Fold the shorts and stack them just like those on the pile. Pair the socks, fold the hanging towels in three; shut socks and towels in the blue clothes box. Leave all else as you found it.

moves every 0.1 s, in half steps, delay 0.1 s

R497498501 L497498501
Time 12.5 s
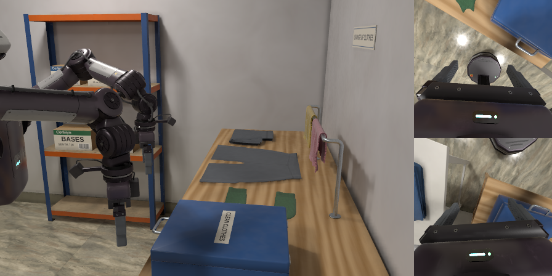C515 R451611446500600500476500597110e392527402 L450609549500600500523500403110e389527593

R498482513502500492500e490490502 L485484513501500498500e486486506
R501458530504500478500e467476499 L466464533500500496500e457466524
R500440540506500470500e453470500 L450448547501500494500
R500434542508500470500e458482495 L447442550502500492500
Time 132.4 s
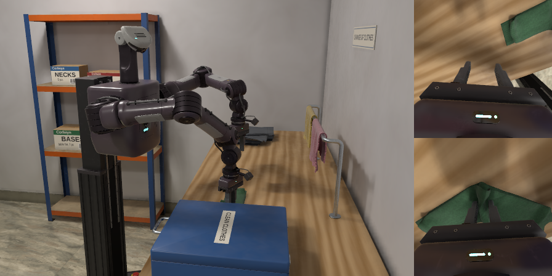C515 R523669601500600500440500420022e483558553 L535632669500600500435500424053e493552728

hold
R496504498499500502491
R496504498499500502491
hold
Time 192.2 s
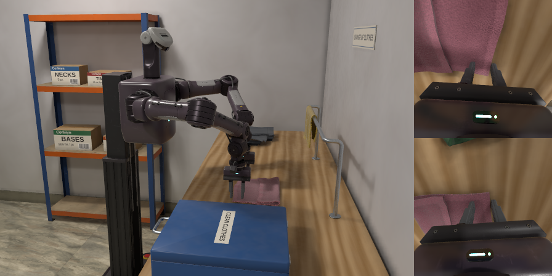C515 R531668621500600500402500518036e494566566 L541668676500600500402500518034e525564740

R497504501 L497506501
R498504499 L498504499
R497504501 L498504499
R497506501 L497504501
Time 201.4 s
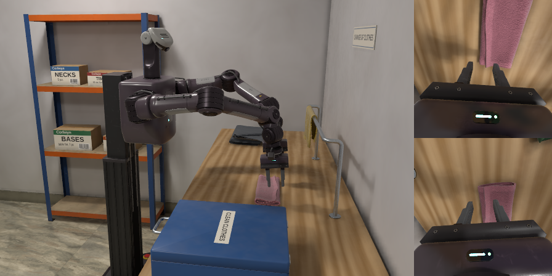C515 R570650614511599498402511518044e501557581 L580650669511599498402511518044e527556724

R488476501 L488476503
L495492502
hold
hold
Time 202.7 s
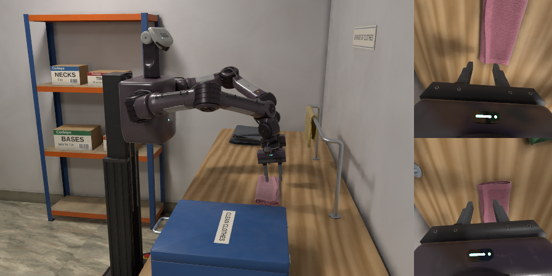C515 R568646614514599498403514518044e499553578 L579646669514599498403514518044e526552727

B500514500
B500525500
B500535500
B501543500
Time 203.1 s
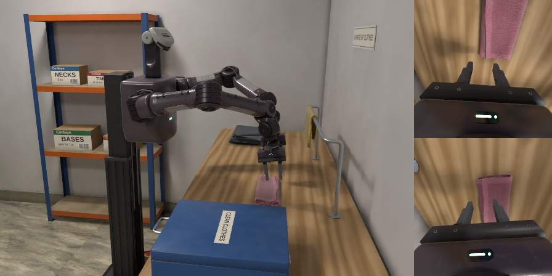C515 R569646621514599498403514518044e500553583 L580646676514599498403514518044e527552733

B501550500
B500555500
B500559500
B501562500
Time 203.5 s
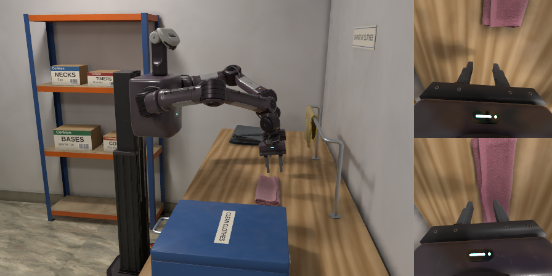C515 R574646644513599498403514518044e504553604 L584646699514599498403514518044e531552754

B501564500
B500563501
B500560501
R496498500 B501556500
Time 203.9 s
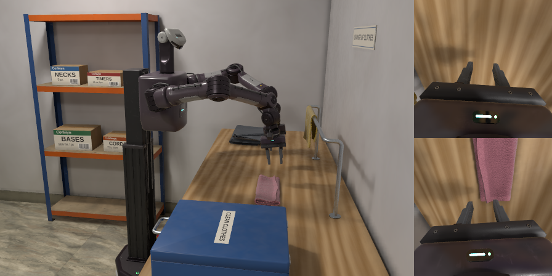C515 R579646672513599498403514518044e509553632 L590646727514599498403514518044e536552781

B501550499
B500544500
B500536500
B500527500
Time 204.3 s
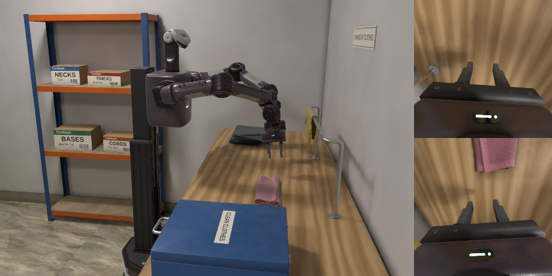C515 R583646693513599497403514518044e513553654 L594646748513599497403514518044e540552803

B500517500
B500507500
hold
hold
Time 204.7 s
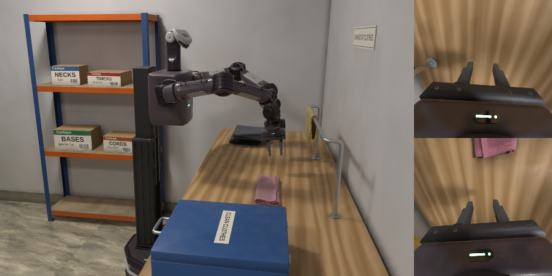C515 R584646699513599497403514518044e515553662 L595646754514599497403514518044e542552811

hold
hold
hold
hold
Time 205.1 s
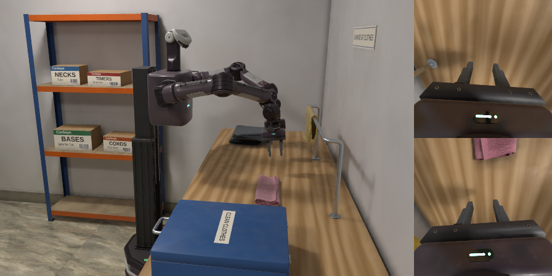C515 R584646698514599498403514518044e515553662 L595646754514599498403514518044e542552811

hold
hold
R495490491497488492500 L499490506500512491500
R495480482494476484503 L501480512500524482503
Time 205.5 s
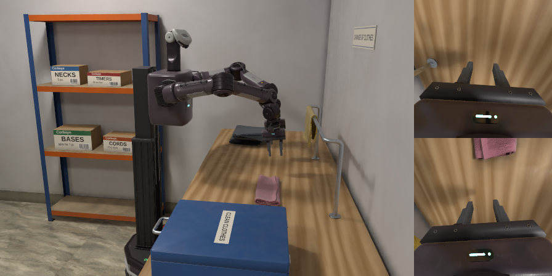C515 R584646699514599498402514517044e515553662 L595646754514599497403515519044e542552811

R494476479494472479500 L500474513499528479500
R495476482494472479505 L498476513499528479505
R495476482492472480500 L499478511499528479500
R495478482492472480500 L499478511499528479506
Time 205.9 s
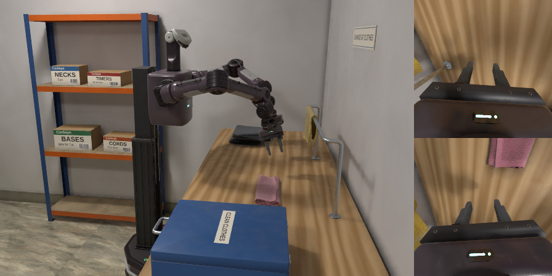C515 R583641694529596497404529495049e509549653 L595641757528596492413529539048e539548820

R495478482494472481500 L501476512499528479500
R495478482494472481503 L501476512499528479500
R495476482494472479500 L498478513499528479500
R494476484494472479500e461492466 L498476513499526479503e480490537
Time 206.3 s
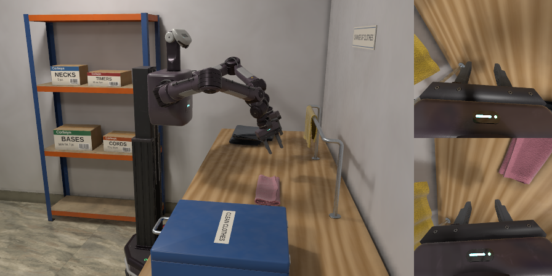C515 R583636690543590500413542473052e501547645 L596636759540590484428542556050e536546830

R494476484494474481500 L499476511499526479500e480492537
R494476484494474481503 L498476508499528479500e481508544
R494476484494472479500e457518461 L499478511499528479500
R494478484494472481500e454532458 L501478512501528480500
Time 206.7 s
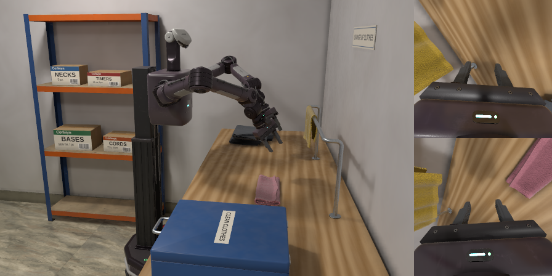C515 R582631686556583506428552454055e492545637 L596631761550583474449552568053e531545840

R503484486489474481500 L505482507504528478500e485526535
R512490488486474478500 L514488503506526474503e490532529
R517494493484474479500 L520494505506524474500
R517492493484474479500e486526487 L518494504508524475500
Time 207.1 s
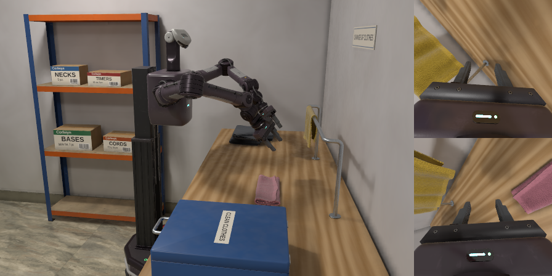C515 R584628683566574512448557436055e483550630 L598628762558574466474556578053e526549849

R515492492484474479500e484530483 L516492503508526475500e491524518
R513492491484476479500 L515490501508526475500e492532521
R515490492484476479500 L516492503508524475500e491524518
R515492492484474479500e484528488 L518492504506526474500e489524517
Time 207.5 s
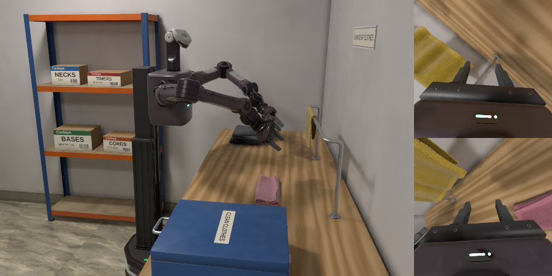C515 R588627682574565517470554421055e479555627 L602627763563565458500554584056e524554854

R513494491484474479500e484532488 L517492502506526474500e489528517
R513492491484474479500 L515492501508526475500e491522514
R512490493484474479500 L515492501508526475500
R512492494484476479500 L514492503508524475500
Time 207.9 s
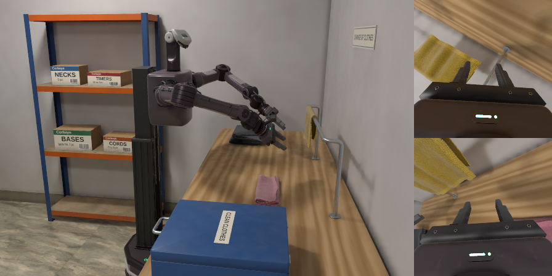C515 R591625680580555524495546411055e475560625 L606625763566555449527546584056e521559858

R514492494485476477500e495522496 L514492503509524473500e497520507
R512492493484474479500 L514492503509526473500e497522507
R512492493484474479500 L514492503506526474500
R512492494485474480500 L513492502506526474500
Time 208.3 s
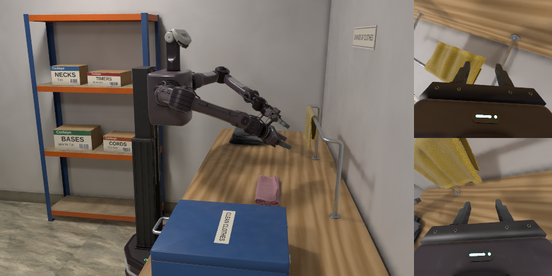C515 R594624678582546534519534408055e473563623 L610624763565546439551534579056e520562860

R512494494485476480500 L513494502508526475500
R512492494484476479500 L513492500508524475500
R512492494484474479500e512514503 L513492502508524475500e511516492
R510492494484474479500e513518504 L513492502508526475500e510520494
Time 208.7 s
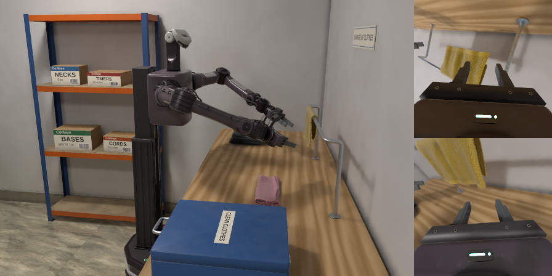C515 R598623677581537545541518410055e474565624 L613623763560537430570517569056e520564860

R510492494484476479500 L512492503508526475500e512514490
R509492495485478480500 L510494503507522477500e516506486
R504496495491486487500 L506494501503514486500
hold
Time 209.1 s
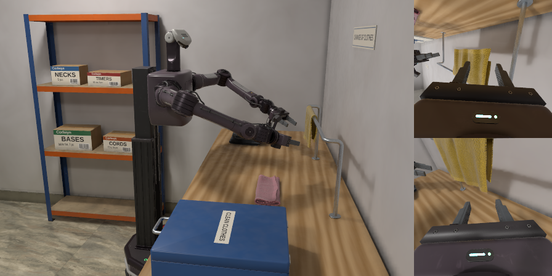C515 R600622675578531555557500418055e476567624 L617622764553531421583500556056e521567859

R497498501
hold
hold
hold
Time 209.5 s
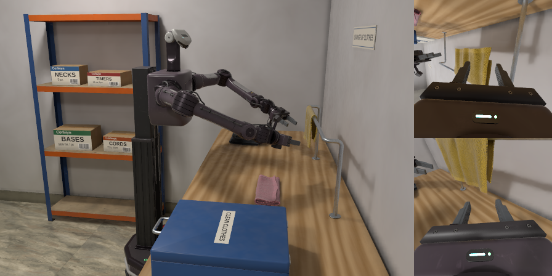C515 R600622675578531555558500419055e477568624 L616621764553531421583500555056e522567858

R500498500 L500500500
R502498501 L500500500
hold
hold
hold
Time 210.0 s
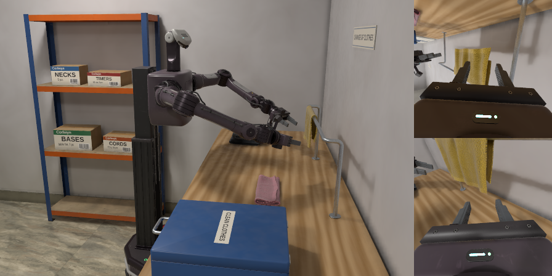C515 R601622675578531555558500418055e477568625 L617622764553531421583500555056e522567858

R513504511504496497500 L509504491497502496500
R528510520504494495500 L520512481494506495500
R537516525505494494500 L525518476494506495500
R536514526506494492500 L524514478494506495500
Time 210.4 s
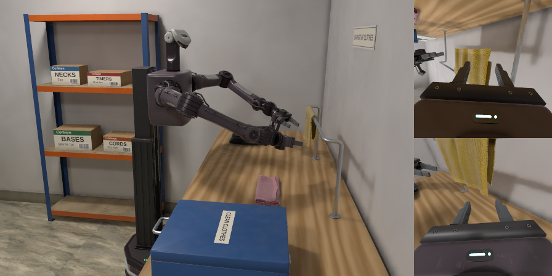C515 R605623678577528558560500420055e481569626 L620624761551527418585500553056e525569855

R534512526506494492500 L522512477491506496500
R531510524505494494500 L519510478493506497500
R527508522 L518508477497502496500
R522506519 L516506477499500497500
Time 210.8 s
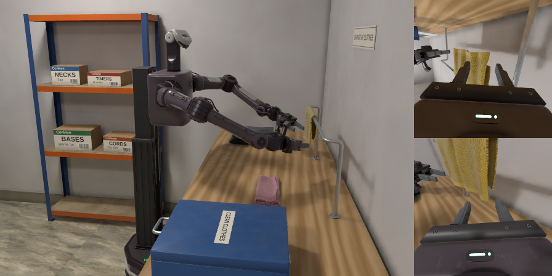C515 R613627684575521563564501423055e491575632 L626627756548522415587500549056e530574848

R520502519 L511504477
R518504518 L510502476
R518504518 L510504476
R519504520 L511506477
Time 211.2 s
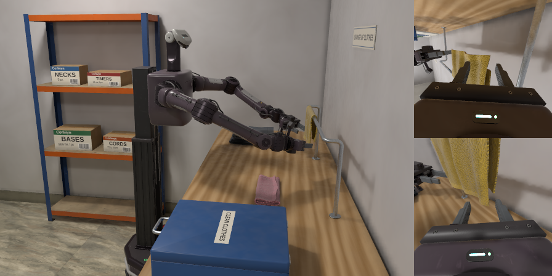C515 R618628688575521563564501423055e496577636 L629628751548521415587499549056e533577843

R520504519 L512504475
R520504519 L512504475
R519504520 L511504477
R518504518 L510504478
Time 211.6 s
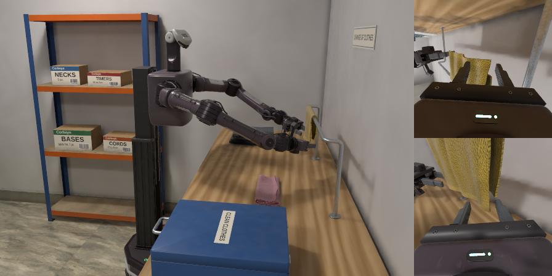C515 R623629692575521563564501423055e500580640 L632630745548521415587499549056e536579837

R509502509 L504500487
R500498504
hold
R496496500
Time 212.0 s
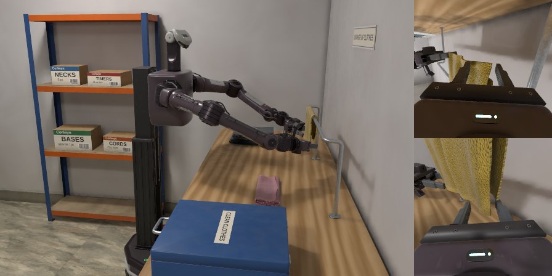C515 R625630694575521563564501423055e503581643 L633630742548521415587499549056e537580834

hold
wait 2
R496498500
hold
L497498501
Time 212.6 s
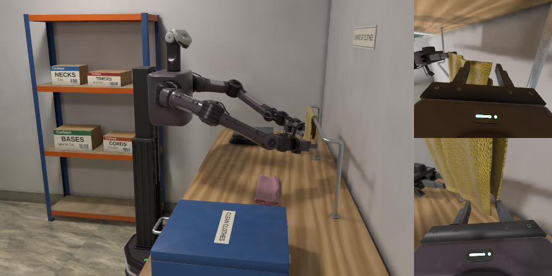C515 R625630694575521563564501423055e503581643 L633630743548521415587499549056e537580834

hold
hold
R497498501501500498481 L498498499500500500480
hold
hold
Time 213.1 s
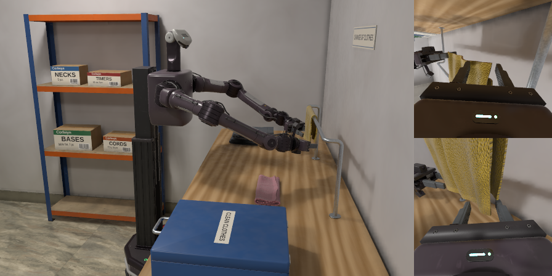C515 R625630693575521563564501423055e502581643 L633630742548521415587499549056e537580834

hold
hold
hold
hold
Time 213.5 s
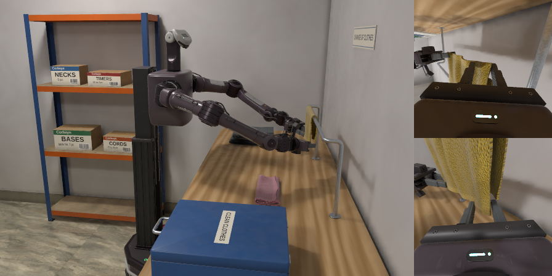C515 R625630694575521563564500423036e502581643 L633630742548521415587499549036e537580834

hold
R497498501498500499482 L497498501500500500482
hold
hold
R497498501500500500497
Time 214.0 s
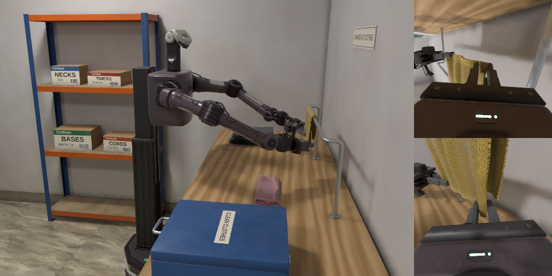C515 R625630694575521563564500423018e502581643 L633630742548521415587499549018e537580834

hold
hold
hold
hold
hold
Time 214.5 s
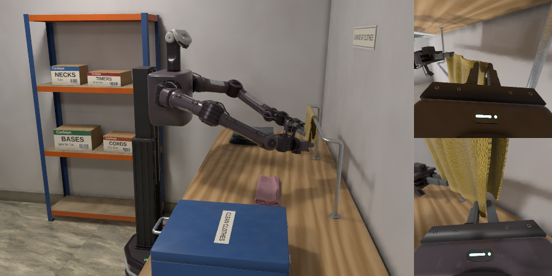C515 R625630694575521563564500423015e503581643 L633630742548521415587499549018e537580834

R498498499500500500503
hold
hold
hold
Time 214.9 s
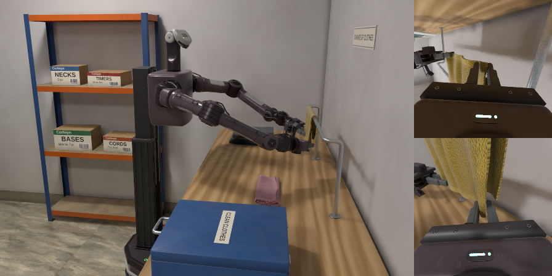C515 R625630693575521563564500423016e503581643 L633630742548521415587499549018e537580834

R495496502500500500497
hold
hold
R498498499500500500496
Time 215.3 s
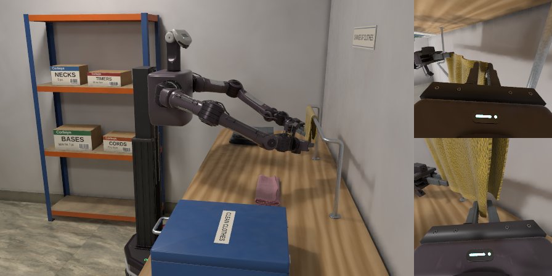C515 R625630694575521563564500423018e502581643 L633630742548521415587499549018e537580834

hold
R497498501500500500503
hold
hold
hold
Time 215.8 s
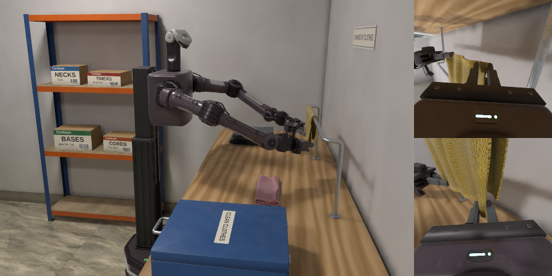C515 R625630694575521563564500423014e502581643 L633630742548521415587499549018e537580834

hold
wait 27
R497498501500500500491 L496496500500500500491
R497498501500500500491 L497496501500500500491
R497498501500500500491 L497498501500500500491
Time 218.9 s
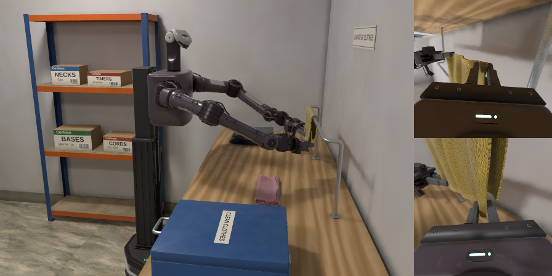C515 R625630693575521563564500423017e502581643 L633630742548521415587499549018e537580834

hold
R497498501500500500495
R497498501500500500495 L497498501498500499495
R497498501500500500495
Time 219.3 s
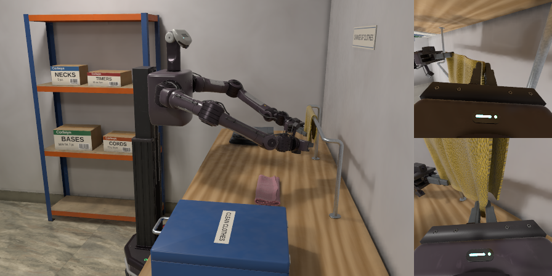C515 R625630693575521563564500423011e503581643 L633630742548521415587500549003e537580834

hold
hold
R496498500500500500495
R496496500500500500495
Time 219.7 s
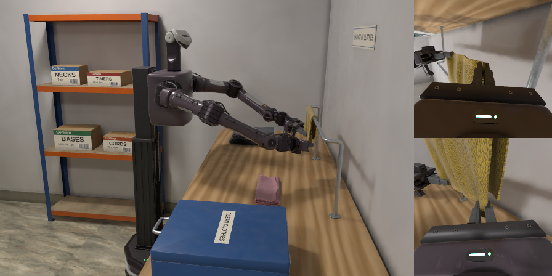C515 R625630694575521563564500423009e503581643 L633630743548521415587500549003e537581834

hold
hold
hold
hold
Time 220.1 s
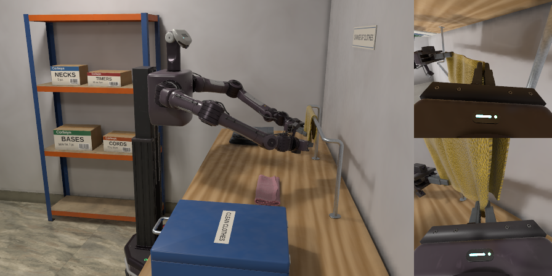C515 R625630693575521563564500423009e502581643 L633630743548521415587500549003e537581834

hold
R497498501
hold
hold
hold
R497498501
L496496500
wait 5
R487494505501500503500 L488494503501500503500
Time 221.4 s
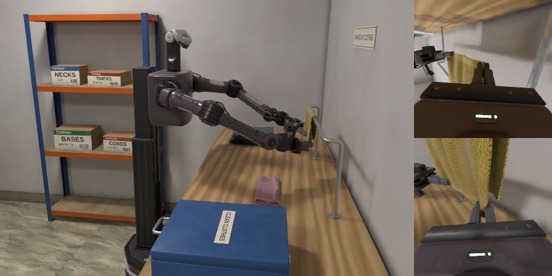C515 R625630694575521563564500423009e502581643 L633630742548521415587500549003e537581834

R475492506500500504500 L478492505502500505500
R471490506502500505500 L473490505503500508500
R470490508501500507500e492482489 L472490502503500508500
R472492507501500507500e496482494 L474492503501500507500
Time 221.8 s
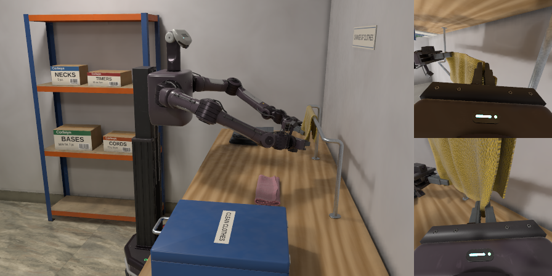C515 R620629695575523562564504423009e500578640 L629629743548524415587503550003e536578837

R475490506501500507500 L473492505500500509500
R470488508503498512500 L471486506502500514500
R465480508503498517500 L468480507503502517500
R462476506504500520500 L465476508505500518500
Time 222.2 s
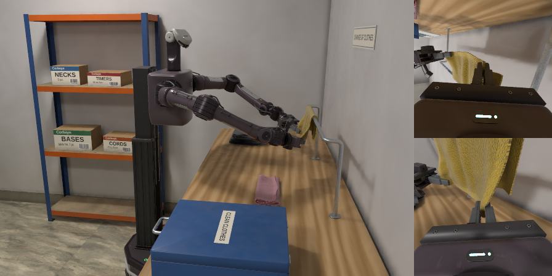C515 R615627696572528563563510423009e497573636 L623626744545529416586510550003e534573842

R462478504504500520500 L463478507504500520500
R464478505504500520500 L463478507504500520500
R466478506504500520500 L465478508504500520500
R468472507503500521500 L470470508505500522500e491466509
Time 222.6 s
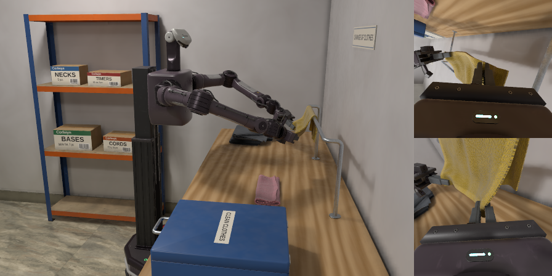C515 R607622697568537564561521423009e491567632 L616622746541538417584521550003e531567847

R469466505502500523500 L471464506505500522500
R471462504502500523500 L472462507505498522500
R471462504503502521500 L471464506505498522500
R471462506503502521500 L471464506505498522500
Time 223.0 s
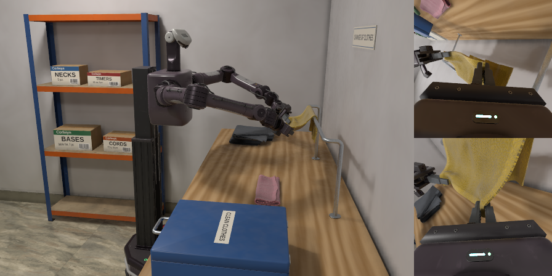C515 R601615698561547564555533424009e487561630 L610615747534547419579533552003e528560850

R471462506503502521500 L472462507505498522500
R471462504502502523500 L472462507507498523500
R471464504502502523500 L471464506507498523500
R466468506502502523500 L464468505506498521500
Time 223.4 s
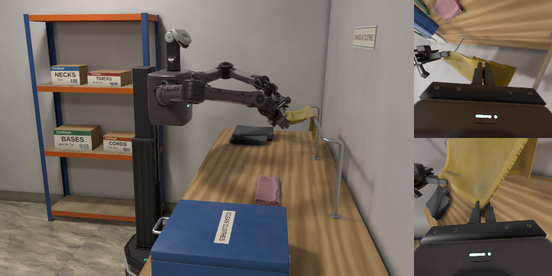C515 R595607699553555564547543423009e485556629 L604607748527556421571543555003e526555852

R461472508502500523500e496472505 L461472508506498521500
R456472508502500523500 L458472509507498523500
R456474508500502522500 L458472509507498523500
R459474507501502521500 L456474508507498521500
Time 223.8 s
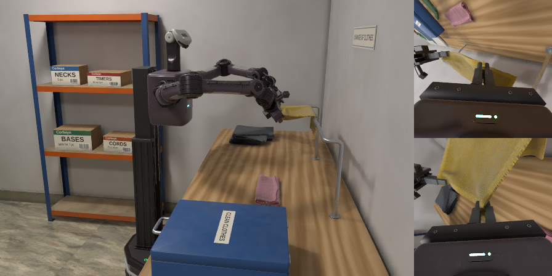C515 R586601700544563564538552424008e482550630 L596601750518563424562552558003e524550853

R458472509503502521500 L458474509507498521500
R458474509502502523500 L458472509507498523500e495476496
R458476509500502522500 L458474509507498523500
R458482509501506521500 L458482509506494519500
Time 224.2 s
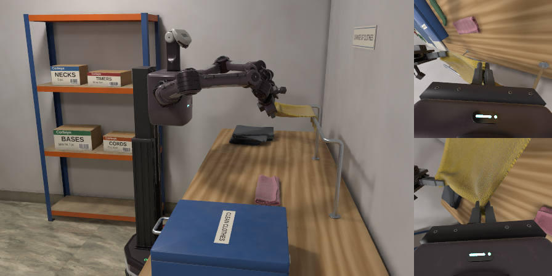C515 R578595702534568564527559424008e480547629 L587595752508569428552559562003e522546853

R456488508503510517500 L458490509504488515500
R457490506502512514500 L456492508504486515500
R459492507501512516500 L457492506504488515500
R458492509501512516500 L459492507504488515500
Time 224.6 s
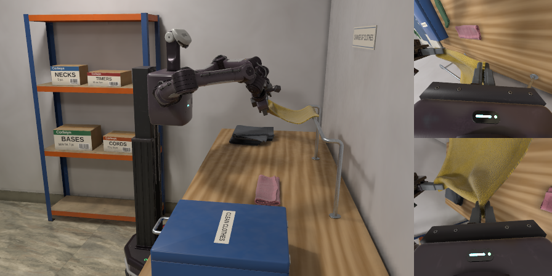C515 R568593703530572563513562423008e476546628 L578593753505572431539562568003e519545856

R458492509502512514500 L459492507504486515500
R458492509502514514500 L458492509504486515500
R456492508503514517500 L458492509504488515500
R456492508503512517500 L458492509504488515500
